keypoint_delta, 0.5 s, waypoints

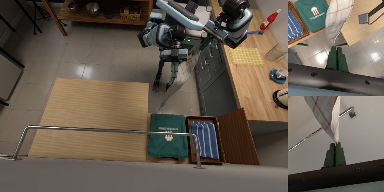R 168 543 363, -5 38 -92, 94 -30 -18, 2. L 337 540 543, -38 87 -31, -72 -7 68, 2. Base. Camera 1131, 3 91 42, 100 -4 0

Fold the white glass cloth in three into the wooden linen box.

R520514479529493496522498502 L509512492494498510490502519 B500500500
